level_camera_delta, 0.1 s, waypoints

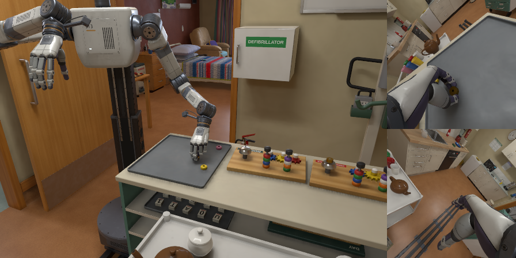R -430 192 868, 0 100 0, -4 0 -100, 96, tips 15 -12 123, 21 106 124, 4 106 125, -13 107 122, -28 104 102. L 2 620 1151, -1 100 0, 33 0 94, 20, tips 15 -28 125, 24 -62 126, 6 -63 126, -10 -40 66, -21 -39 59. Base. Camera 640, -1 39 92, 100 2 0

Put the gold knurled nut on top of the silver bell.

R501501500 L500502500500500500485t501489497i499504498m500504498r500500497l501500497 B500500500
